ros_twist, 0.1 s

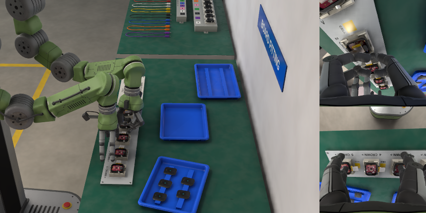R 450 -125 854, 1 -6 -100, -8 100 -6, 126, tips 18 -74 147, 18 74 147, -18 74 147, -18 -74 147. L 497 13 830, -6 -22 -97, 96 -29 0, 0, tips 0 0 147, 18 -11 108, -18 -11 108, -18 12 108. Base. Camera 776 -1388 1883, -9 83 -55, 99 11 0

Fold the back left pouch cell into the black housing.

right_twist: {linear: {x: -0.001, y: -0.004, z: -0.019}, angular: {x: 0.00, y: 0.00, z: 0.00}}
right_gripper: {position: 0.126}
right_thumb: {thumb_x: 0.000, thumb_y: 0.000, thumb_z: 0.000}
right_index: {index_x: 0.000, index_y: 0.000, index_z: 0.000}
right_middle: {middle_x: 0.000, middle_y: 0.000, middle_z: 0.000}
right_ring: {ring_x: 0.000, ring_y: 0.000, ring_z: 0.000}
left_twist: {linear: {x: -0.035, y: -0.002, z: -0.004}, angular: {x: 0.00, y: 0.00, z: 0.00}}
left_gripper: {position: 0.000}
left_thumb: {thumb_x: 0.000, thumb_y: 0.000, thumb_z: 0.000}
left_index: {index_x: 0.000, index_y: 0.000, index_z: 0.000}
left_middle: {middle_x: 0.000, middle_y: 0.000, middle_z: 0.000}
left_ring: {ring_x: 0.000, ring_y: 0.000, ring_z: 0.000}
cmd_vel: {linear: {x: 0.000, y: 0.000}, angular: {z: 0.00}}
